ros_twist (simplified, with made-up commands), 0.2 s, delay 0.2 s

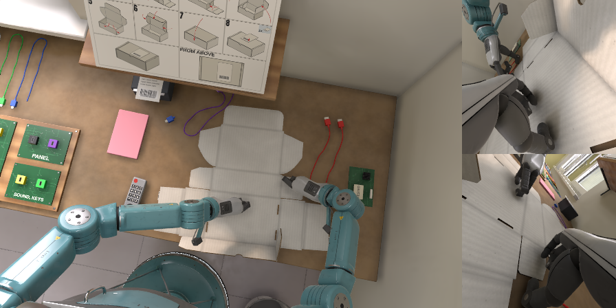R 504 -389 2, 17 5 -98, 37 92 11, 27, tips 16 18 106, 16 77 107, 6 44 74. L 418 -182 -2, 21 6 -98, -28 96 0, 22, tips 14 -21 106, 17 -72 105, 6 -44 72. Base. Camera 292 -204 1286, 22 3 -98, 14 -99 0

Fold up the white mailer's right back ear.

right_twist: {linear: {x: 0.002, y: 0.027, z: -0.002}, angular: {x: 0.00, y: 0.00, z: 0.00}}
right_gripper: {position: 0.027}
right_thumb: {thumb_x: 0.000, thumb_y: 0.000, thumb_z: 0.000}
right_index: {index_x: 0.000, index_y: 0.000, index_z: 0.000}
right_middle: {middle_x: 0.000, middle_y: 0.000, middle_z: 0.000}
left_twist: {linear: {x: 0.000, y: 0.000, z: 0.000}, angular: {x: 0.00, y: 0.00, z: 0.00}}
left_gripper: {position: 0.027}
left_thumb: {thumb_x: 0.000, thumb_y: 0.000, thumb_z: 0.000}
left_index: {index_x: 0.000, index_y: 0.000, index_z: 0.000}
left_middle: {middle_x: 0.000, middle_y: 0.000, middle_z: 0.000}
cmd_vel: {linear: {x: 0.000, y: 0.000}, angular: {z: 0.00}}
